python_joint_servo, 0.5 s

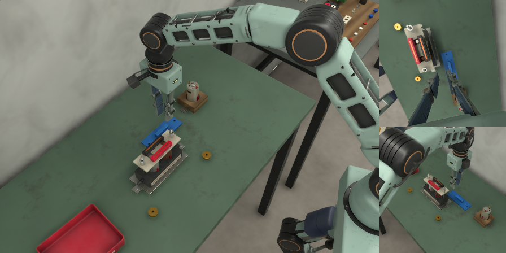R joints 20 43 13 71 -10 67 -75, 619 -121 1007, 0 0 -100, 93 -36 0, 24. Torso joints 374. Base. Camera 333 531 1841, 19 -59 -79, -95 -31 1
arm.servo_j([0.340, 0.745, 0.234, 1.242, -0.170, 1.174, -1.302])
arm.gripper.move(0.024)
torso.move(0.374)
base.move(0.000, 0.000, 0.000)

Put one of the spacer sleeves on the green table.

arm.servo_j([0.306, 0.616, 0.249, 1.447, -0.158, 1.104, -1.231])
arm.gripper.move(0.029)
